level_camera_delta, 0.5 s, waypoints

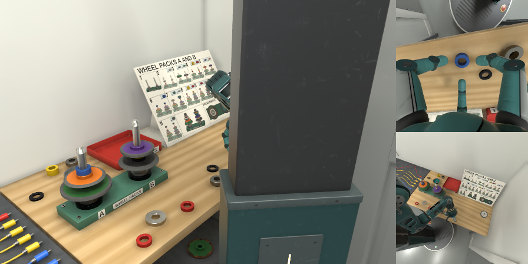R 127 498 914, 0 100 0, -98 -1 -18, 60, tips 0 -39 145, 33 19 145, -33 19 145. Base. Camera 541, 0 41 91, 100 1 0

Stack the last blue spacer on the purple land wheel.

R500517500500500500490t500506493i496498493m504498493 B500500500
